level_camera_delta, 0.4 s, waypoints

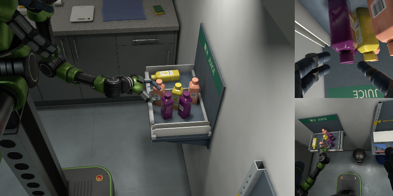R -235 386 590, 61 75 26, 20 17 -97, 126, tips 0 -75 146, 12 74 147, -12 74 147. L 46 999 971, 85 53 -1, 13 -19 97, 44, tips 0 31 145, 12 -30 147, -12 -30 147. Base. Camera 2090, 0 73 69, 100 0 0

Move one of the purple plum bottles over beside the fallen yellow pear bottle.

R500500500 L531476503505536545501t500500500i500500500m500500500
